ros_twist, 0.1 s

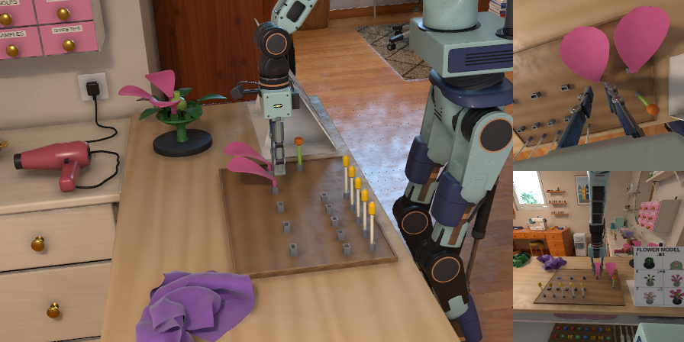R 502 257 860, 1 0 -100, 1 -100 0, 28. Base. Camera 650 1708 1527, -6 -90 -42, -99 10 -7

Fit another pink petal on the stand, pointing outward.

twist: {linear: {x: 0.009, y: -0.004, z: -0.019}, angular: {x: 0.00, y: 0.00, z: 0.00}}
gripper: {position: 0.028}
cmd_vel: {linear: {x: 0.000, y: 0.000}, angular: {z: 0.00}}
